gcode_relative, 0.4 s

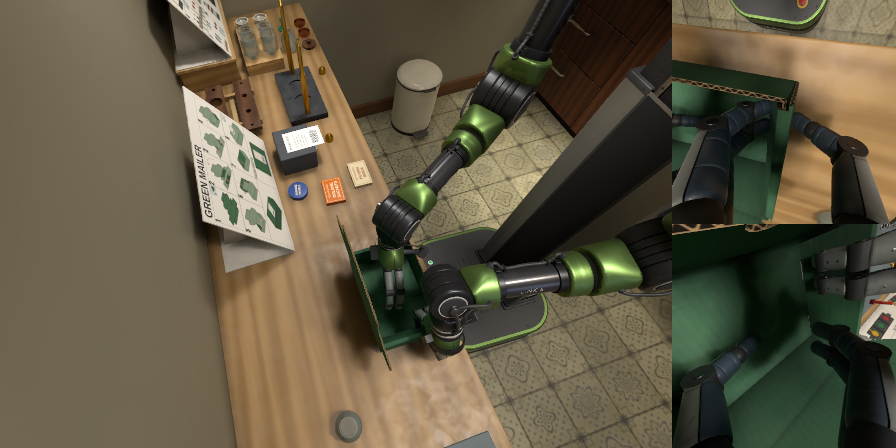R 472 96 822, 13 62 -77, 14 76 64, 59, tips 0 -39 146, 12 38 147, -12 37 146. L 419 201 811, 1 -18 -98, -7 98 -18, 18, tips 0 15 143, 12 -20 146, -12 -21 145. Base. Camera 629 297 1619, -9 -47 -88, -97 25 -4

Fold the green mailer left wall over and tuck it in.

T1 G91 G1 X0.0 Y0.0 Z0.0 A0.0 B0.0 C0.0 S82.5
T2 G91 G1 X0.1 Y2.0 Z0.6 A-8.1 B-0.4 C-0.1 S3.0
T2 M100 (thumb) 0.0 1.8 1.4
T2 M100 (index) 0.0 2.0 -1.4
T2 M100 (middle) 0.0 1.2 0.0
